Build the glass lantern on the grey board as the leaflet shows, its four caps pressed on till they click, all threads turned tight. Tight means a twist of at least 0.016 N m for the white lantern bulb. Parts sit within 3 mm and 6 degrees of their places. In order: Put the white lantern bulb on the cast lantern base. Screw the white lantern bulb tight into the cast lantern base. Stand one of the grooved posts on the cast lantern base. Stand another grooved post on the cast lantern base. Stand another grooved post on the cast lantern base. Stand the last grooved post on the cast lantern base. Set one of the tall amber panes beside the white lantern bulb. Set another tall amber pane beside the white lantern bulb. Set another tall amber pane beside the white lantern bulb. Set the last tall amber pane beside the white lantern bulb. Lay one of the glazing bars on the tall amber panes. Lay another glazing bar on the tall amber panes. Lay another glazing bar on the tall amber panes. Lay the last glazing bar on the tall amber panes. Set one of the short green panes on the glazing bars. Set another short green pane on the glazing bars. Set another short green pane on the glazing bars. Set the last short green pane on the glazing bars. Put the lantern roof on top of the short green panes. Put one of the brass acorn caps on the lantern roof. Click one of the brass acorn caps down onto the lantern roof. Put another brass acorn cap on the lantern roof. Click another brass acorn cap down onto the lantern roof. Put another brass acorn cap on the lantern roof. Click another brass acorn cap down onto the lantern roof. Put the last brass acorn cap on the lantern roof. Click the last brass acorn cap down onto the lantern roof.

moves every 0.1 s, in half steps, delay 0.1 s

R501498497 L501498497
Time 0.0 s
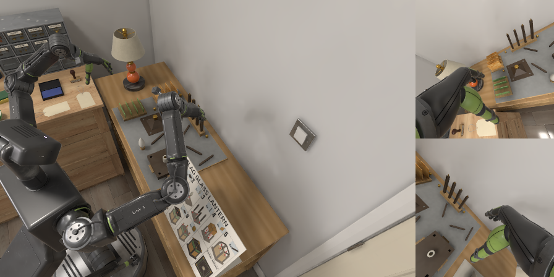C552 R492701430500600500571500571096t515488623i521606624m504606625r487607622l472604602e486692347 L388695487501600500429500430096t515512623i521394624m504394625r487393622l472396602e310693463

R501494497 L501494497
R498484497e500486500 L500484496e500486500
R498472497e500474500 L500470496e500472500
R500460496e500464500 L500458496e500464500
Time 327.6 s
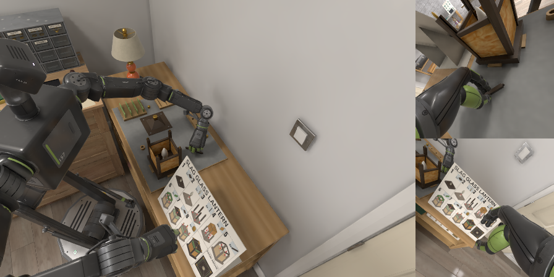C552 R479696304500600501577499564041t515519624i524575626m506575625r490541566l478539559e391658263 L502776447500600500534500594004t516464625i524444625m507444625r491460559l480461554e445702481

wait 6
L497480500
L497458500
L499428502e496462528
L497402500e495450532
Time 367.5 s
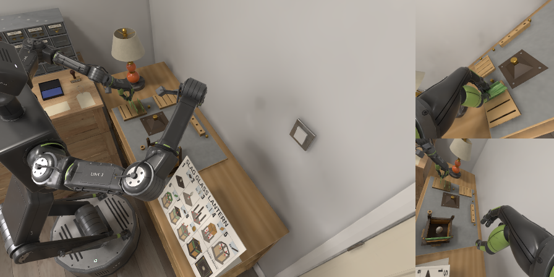C552 R494673420500600501501499600041t515519624i524575626m506575625r490541566l478539559e467650331 L410744506506600503413507451000t515460624i524447626m507447625r491459558l480462554e311683512

L565434429
L569442424e599478502
L571450420
L573458417
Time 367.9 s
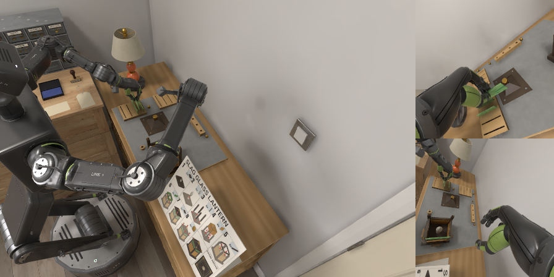C552 R494674420500600501501499600041t515519624i524575626m506575625r490541566l478539559e467650331 L425730490506600503413507451000t515460624i524447626m507447625r491459558l480462554e329679514

L576464417
L576470417e613484465
L574476415500500497500e608484454
L574478415e605490445
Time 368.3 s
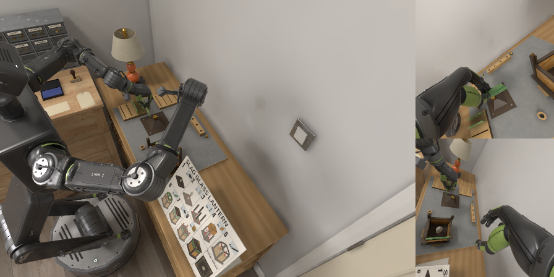C552 R494673420500600501501499600041t515519624i524575626m506575625r490541566l478539559e467650331 L442723471505600503413506451000t515460624i524448626m507447625r491459558l480462554e354675508

L574482415e601496437
Re500496503 L577484415e597494429
L576490417e590496421
L574496415e583496414
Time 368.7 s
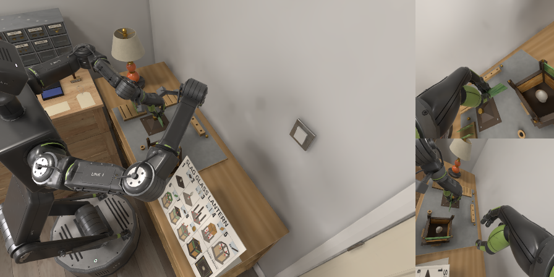C552 R494674420500600501501499600041t515519624i524575626m506575625r490541566l478539559e467650330 L459720452506600503413506451000t515460624i524448626m507447625r491459558l480462554e376673495

L573498417501500498500
L565504426
L545506446
L524514473
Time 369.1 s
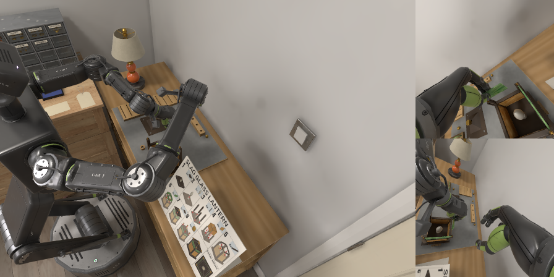C552 R494674419500600501501499600041t515519624i524575626m506575625r490541566l478539559e467650331 L475721435505600503413506451000t515460624i524448626m507447625r491459558l480462554e392673476

L509508491
hold
hold
hold
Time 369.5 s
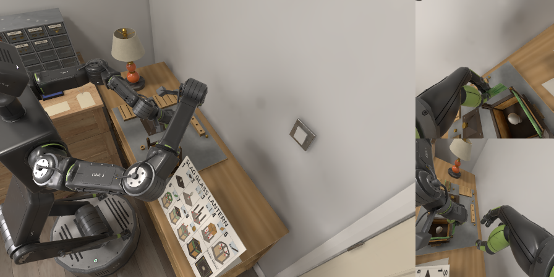C552 R494674420500600501501499600041t515519624i524575626m506575625r490541566l478539559e467650331 L477722432506600503413507450000t515460624i524448626m507447625r491459558l480462554e395675471

hold
L497498500
hold
hold
hold
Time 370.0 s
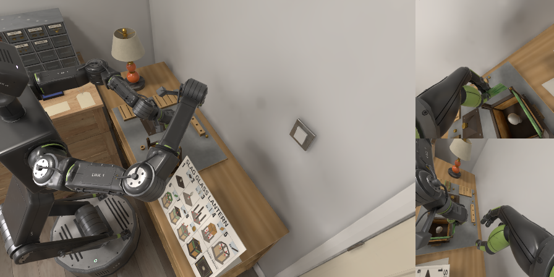C552 R494674420500600501501499600041t515519624i524575626m506575625r490541566l478539559e467650331 L477722432506600503413507451000t515460624i524448626m507447625r491459558l480462554e395675471

hold
L494498501
hold
L496498502500498500500
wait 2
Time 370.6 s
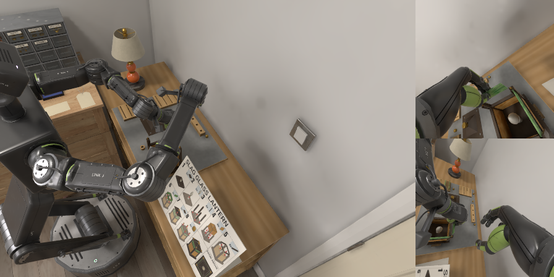C552 R494674420500600501501499600041t515519624i524575626m506575625r490541566l478539559e467650331 L477723433506600503414507450000t515460624i524448626m507447625r491459558l480462554e395675471

hold
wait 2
L496482499
L497470505
L499470526
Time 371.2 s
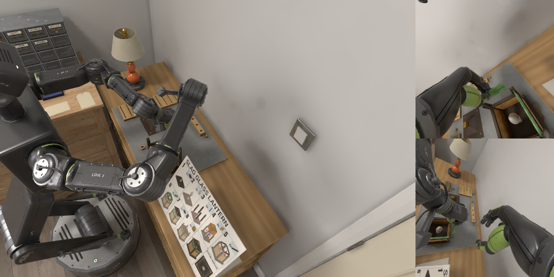C552 R494674420500600501501499600041t515519624i524575626m506575625r490541566l478539559e467650331 L477720433506600503414507450000t515460624i524448626m507447625r491459558l480462554e395674471

L500476552
L501490582e478492538
L502506602
L501520606
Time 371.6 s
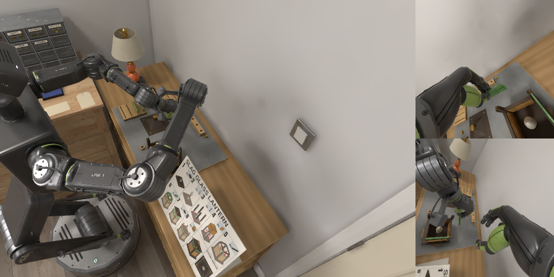C552 R494673420500600501501499600041t515519624i524575626m506575625r490541566l478539559e467650331 L478717446506600504414507450000t515460624i524448626m507447625r491459558l480462554e392672477

L503532600
L503542596
L502556590
L501568579
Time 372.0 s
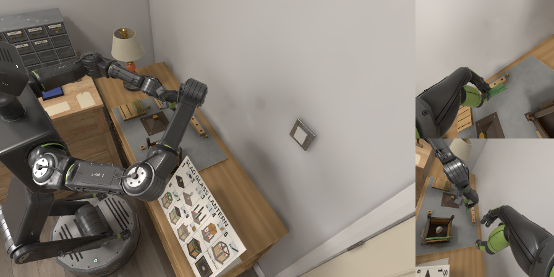C552 R494674420500600501501499600041t515519624i524575626m506575625r490541566l478539559e467650331 L480726468506600503414507450000t515460624i524448626m507447625r491459558l480462554e385677486

L500578569e487542508
L500590556e493542500
L500596542e500550490
L498596523e503554482
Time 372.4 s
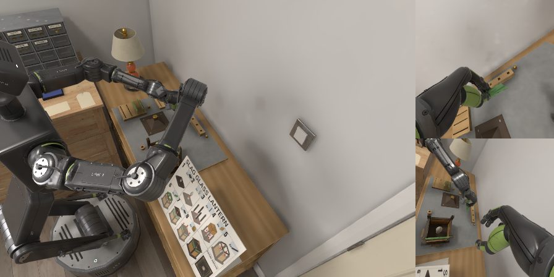C552 R494674420500600501501499600041t515519624i524575626m506575625r490541566l478539559e467650330 L480745483506600503414507450000t515460624i524448626m507447625r491459558l480462554e382686489

L498590513e506548477
L497566505
L497540500
L498516499
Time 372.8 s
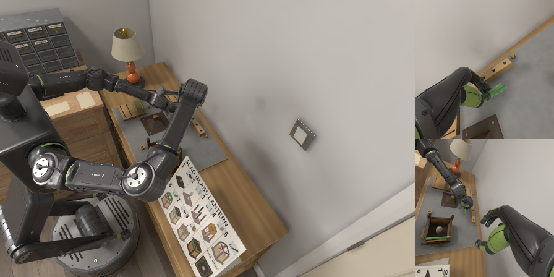C552 R494674420500600501501499600041t515519624i524575626m506575625r490541566l478539559e467650330 L481762485506600503414507450000t515460624i524448626m507447625r491459558l480462554e382696485

hold
L496498499
hold
hold
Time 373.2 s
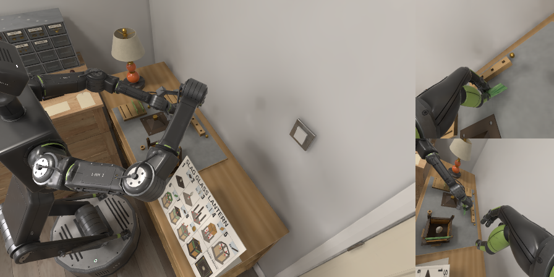C552 R494674420500600501501499600041t515519624i524575626m506575625r490541566l478539559e467650330 L481764485506600503414507450000t515460624i524448626m507447625r491459558l480462554e382697484

hold
L497498500
L497504500
L497508500
L497508500
L496506499
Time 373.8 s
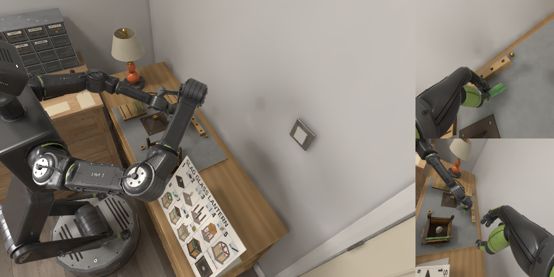C552 R494674420500600501501499600041t515519624i524575626m506575625r490541566l478539559e467650330 L481765486506600503414507450000t515460624i524448626m507447625r491459558l480462554e382698484

L497506498
L497508498
L496508499
L497508500498498499500
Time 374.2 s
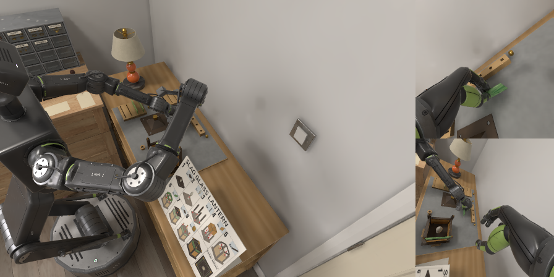C552 R494674420500600501501499600041t515519624i524575626m506575625r490541566l478539559e467650330 L481768485506600503414507450000t515460624i524448626m507447625r491459558l480462554e383699483

L497508500
L497506500500500500500
L497506500
L496508499
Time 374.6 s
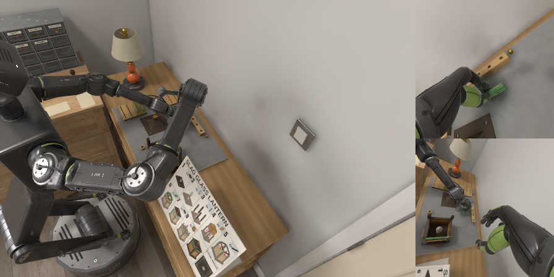C552 R494674420500600501501499600041t515519624i524575626m506575625r490541566l478539559e467650330 L481770485507600502414507449000t515460624i524448626m507447625r491459558l480462554e383701482

L494512501
L497498500
hold
hold
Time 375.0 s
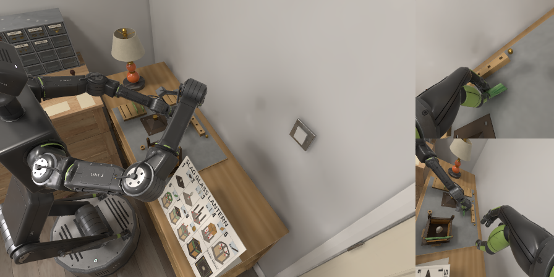C552 R494673420500600501501499600041t515519624i524575626m506575625r490541566l478539559e467650331 L481770485507600503414507449000t515460624i524448626m507447625r491459558l480462554e383701482

hold
hold
hold
Lt501487495i498508497m499506497l499500500
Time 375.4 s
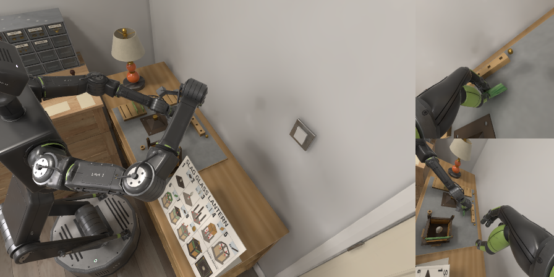C552 R494674420500600501501499600041t515519624i524575626m506575625r490541566l478539559e467650330 L481770485506600503414507449000t515460624i524448626m507447625r491459558l480462554e383701482

Lt500496499i499503499m500502499l499500500
Lt500501500i500499500m500499500l501500500
Lt500503500i500497500m500497500l501500500
Lt500505500i501493501m500495500
Lt500506500i500491500m500493500r500500502l500500503
Lt500504500i499495499m500496500r499499504
